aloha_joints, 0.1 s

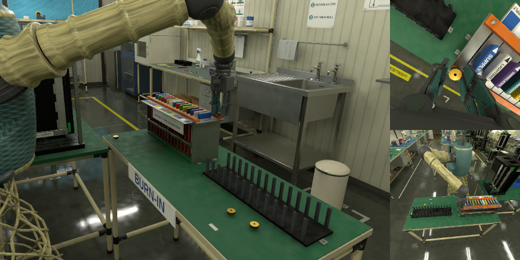R joints 120 37 46 89 -64 -68 -150, 834 -263 218, 0 0 -100, -14 99 0, 32. Torso joints 671. Base. Camera -84 -1080 538, 65 69 -32, 73 -68 4
[2.101, 0.640, 0.798, 1.553, -1.112, -1.181, -2.626, 0.28, 0.671, 0.000, 0.000, 0.000]

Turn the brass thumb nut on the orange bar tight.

[2.102, 0.640, 0.798, 1.555, -1.112, -1.180, -2.625, 0.00, 0.671, 0.000, 0.000, 0.000]
